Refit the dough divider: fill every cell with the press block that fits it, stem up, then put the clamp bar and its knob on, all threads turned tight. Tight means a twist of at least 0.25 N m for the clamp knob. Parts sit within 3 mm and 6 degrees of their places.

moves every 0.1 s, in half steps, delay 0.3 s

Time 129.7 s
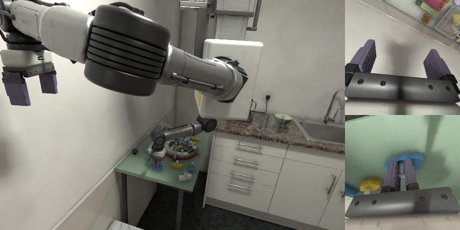C521 R488679499500600500405500530013e562618531 L419540367500600500497500400094e486506321

R572420575500480500500e563448591
R581436583499478498500e569430604
R589450589499478498500e575412605
R593468593500476500500e577396601
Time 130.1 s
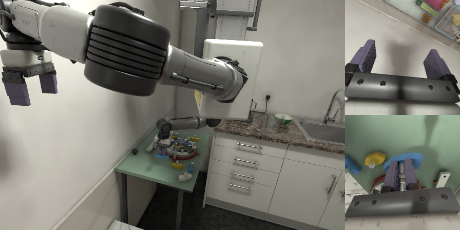C521 R498662508499600500402499521013e570614540 L419540367500600500497500400094e486506321

R593488593502476499500e572384595
R585518586502478499500
R572544575500480500500
R550560550500486500500
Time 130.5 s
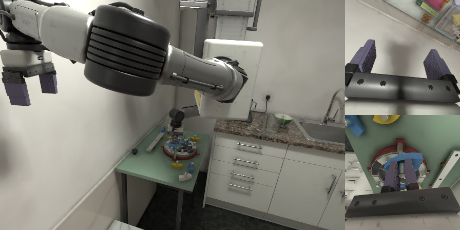C521 R516653527500600500400500504013e586596562 L420540367500600500497500400094e486506321

R529562528
R509550509500498500500
R504532503
R501514502
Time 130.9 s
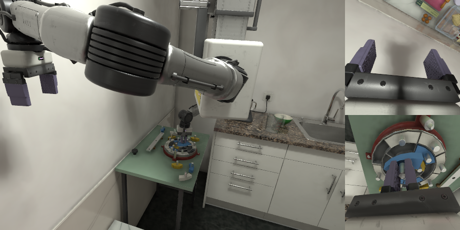C521 R530662540500600500400500492013e595579573 L420540367500600500497500400094e486506321

hold
hold
hold
R499512498
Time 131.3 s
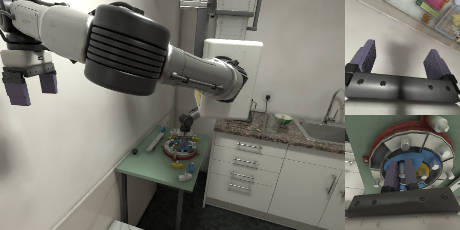C521 R530668541500600500400500492013e595581571 L419540367500600500497500400094e486506321

R499526498
R499534498
R500534500e492516493
R498528501
R498518501
